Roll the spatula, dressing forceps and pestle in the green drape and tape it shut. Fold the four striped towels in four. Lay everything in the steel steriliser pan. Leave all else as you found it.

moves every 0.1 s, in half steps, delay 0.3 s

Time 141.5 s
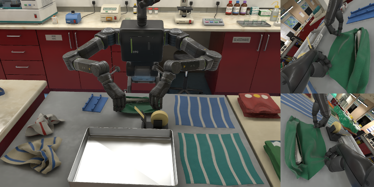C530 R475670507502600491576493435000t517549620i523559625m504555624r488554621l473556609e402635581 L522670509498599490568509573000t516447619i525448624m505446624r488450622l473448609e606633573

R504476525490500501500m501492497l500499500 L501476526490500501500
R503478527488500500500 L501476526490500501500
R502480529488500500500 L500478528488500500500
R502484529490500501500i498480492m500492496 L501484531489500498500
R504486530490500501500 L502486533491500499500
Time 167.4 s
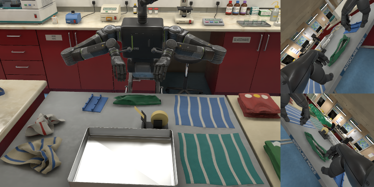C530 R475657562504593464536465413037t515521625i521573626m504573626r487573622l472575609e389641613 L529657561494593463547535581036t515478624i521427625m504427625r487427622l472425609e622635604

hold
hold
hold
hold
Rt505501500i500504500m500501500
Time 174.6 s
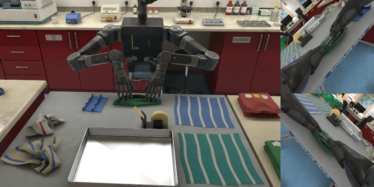C530 R482676553507600502527500404028t556604574i526640601m505653602r482645597l460623585e400647604 L521678554493600503535499594030t556396574i527356597m504346602r482356598l460377585e610642594

R499508481 L499508481
R499512481 L498506483m499502502
R498514483 L498504483m499502502
R498512483 L498500483
R500510484 L498498483
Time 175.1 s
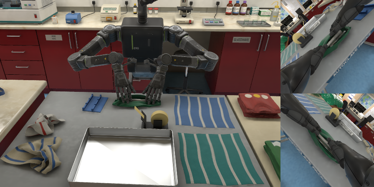C530 R481677548507600502527500404028t556604574i526640601m504653602r482645597l460623585e401647604 L521680549493600503535500594030t556396574i527356597m505346601r482356598l460377585e609643594

R500506484i500503496 L500498484
R499504486i500500499 L500498484
R498502487i500500499 L499498486
R500498493i500501498
Ri501505492
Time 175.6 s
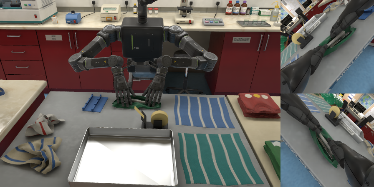C530 R481680543507600502527500404028t556604574i526641600m504653602r482645597l460623585e403648603 L521680544493600503535500594029t556396574i527357597m505347602r482356598l460377585e607643593

Ri501506490
Ri501504494
Ri500500499
Ri500499502 L502496501
R500500500 L502494501
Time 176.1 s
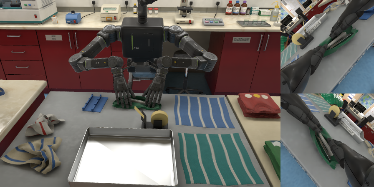C530 R481680542507600502527500404030t556604574i527644596m504653602r482645597l460623585e403648603 L520680543493600503535500594029t556396574i527357597m504347602r482356598l460377585e606643592

L502488504498500499500m499500500
L502484504
R498498499 L506480506m500499500
R499498495 L508480507500502500500
R500498488 L509480508
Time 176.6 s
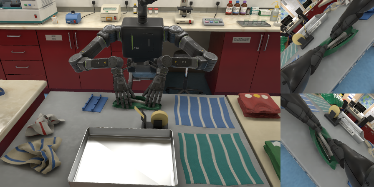C530 R481681542507600502527500404030t556604574i527644597m504653602r482645597l460623585e403648603 L521679543493600502535500594029t556396574i527357597m504347602r482356598l460377585e607642592

R501498487 L511480509500504500500m501499499
R498498487 L513480510500504500500m500499498
R500498488 L512482511500504500500m500499498
R500498488 L512482511500504500500
R500498488 L514482512500506500500m500499498
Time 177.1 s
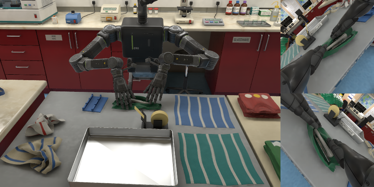C530 R481681539507600502527500404029t556604574i527643597m504653602r482645597l460623585e404648602 L523674544493600502537500593030t556396574i527357597m504346601r482356598l460377585e609640594

R498498487 L515482513500506500500m500499498
R500498488 L517484514500506500500m500498497
R498498487m500501500 L518486517500504500500
R498498487 L518486517500504500500m500497496e520486514
R498498487m500500501 L520488518500504500500
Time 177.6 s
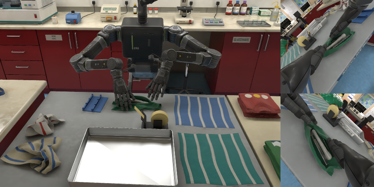C530 R481681536507600502527500404030t556604574i527643597m504653602r482645597l460623585e405648601 L526671547494600503541500591028t556396574i527357597m504349605r482356598l460377585e612638595

R500498488 L520488518500506500500
R500498488 L519492520
R498498487m500499500 L518492517500504500500
R498498487 L514496515
R498498487m500499500 L512496511500502500500
